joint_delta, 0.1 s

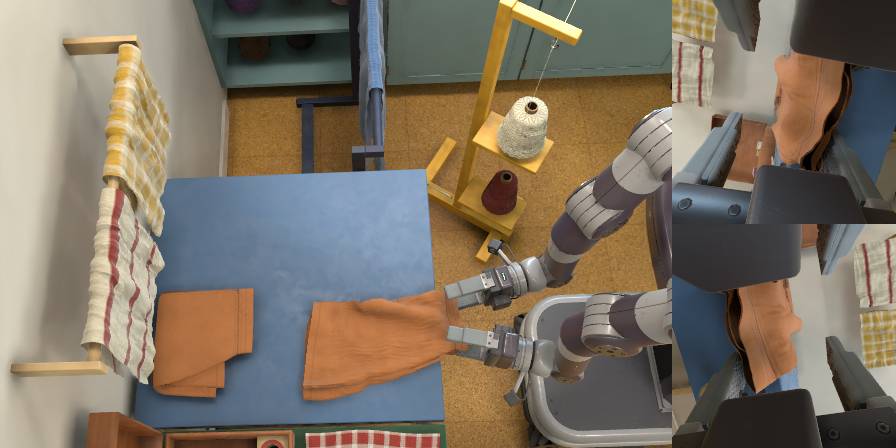R joints -28 65 72 46 14 -93 -89, 496 -18 810, 97 24 -1, 0 0 100, 79. L joints -17 64 75 47 3 -96 -90, 500 68 813, 97 -24 0, 1 0 -100, 79. Torso joints 734. Base. Camera 671 440 2246, 3 -40 -91, -100 3 -5

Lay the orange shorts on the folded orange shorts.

R499503498500501505502493 L498505497498502505501493 B500500500
